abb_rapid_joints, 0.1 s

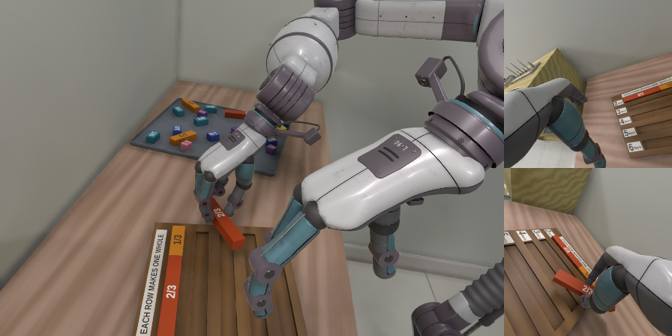R joints 101 48 -96 112 43 -54 59, 717 -98 84, 3 2 -100, 93 36 4, 9, tips 21 37 153, 23 79 155, 9 54 86. L joints 83 57 -51 128 48 -96 66, 650 233 262, 0 0 -100, -98 -18 0, 119, tips 22 14 152, 30 -130 154, 6 -130 154. Torso joints 469. Base. Camera 799 489 543, -19 -84 -51, -98 15 13
T_ROB_R: MoveAbsJ [101.2,48.1,-95.5,112.2,42.9,-54.1,58.8], vmax, fine, tool0;
T_ROB_R: g_MoveTo 9.4;
T_ROB_R: Set_thumb [21.3,36.7,153.3];
T_ROB_R: Set_index [23.2,79.0,154.7];
T_ROB_R: Set_middle [9.0,53.9,85.9];
T_ROB_L: MoveAbsJ [82.7,56.6,-51.1,128.0,47.9,-96.4,66.4], vmax, fine, tool0;
T_ROB_L: g_MoveTo 119.0;
T_ROB_L: Set_thumb [21.6,13.6,151.9];
T_ROB_L: Set_index [29.9,-129.6,153.6];
T_ROB_L: Set_middle [5.8,-130.2,154.5];
Set_torso [468.8];
Set_base [0.0,0.0,0.0];

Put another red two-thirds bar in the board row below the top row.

T_ROB_R: MoveAbsJ [98.8,40.7,-93.6,111.5,32.8,-64.5,73.8], vmax, fine, tool0;
T_ROB_R: g_MoveTo 0.0;
T_ROB_R: Set_thumb [22.3,40.8,152.1];
T_ROB_R: Set_index [24.2,75.1,153.8];
T_ROB_R: Set_middle [9.0,54.2,87.2];
T_ROB_L: MoveAbsJ [82.8,56.7,-51.0,128.0,48.0,-96.4,66.4], vmax, fine, tool0;
